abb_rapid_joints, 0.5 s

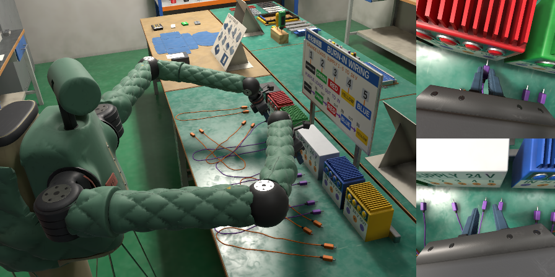R joints 95 10 -96 91 -107 70 -121, 809 234 103, 37 19 -91, 46 -89 0, 31. L joints 97 82 -104 103 73 -62 39, 753 658 49, 42 10 -90, 22 -97 0, 13. Torso joints 554. Camera 518 -1076 1024, -3 85 -52, 100 -1 -7
T_ROB_R: MoveAbsJ [94.7,9.8,-96.1,91.4,-107.2,70.2,-121.2], vmax, fine, tool0;
T_ROB_R: g_MoveTo 30.7;
T_ROB_L: MoveAbsJ [96.7,82.1,-103.7,103.0,73.1,-62.1,38.7], vmax, fine, tool0;
T_ROB_L: g_MoveTo 12.8;
Set_torso [554.5];

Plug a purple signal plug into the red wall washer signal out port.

T_ROB_R: MoveAbsJ [94.4,9.7,-96.3,91.2,-107.4,70.0,-121.3], vmax, fine, tool0;
T_ROB_L: MoveAbsJ [96.6,79.8,-104.2,99.6,74.0,-61.1,37.6], vmax, fine, tool0;
T_ROB_L: g_MoveTo 0.2;
Set_torso [557.9];
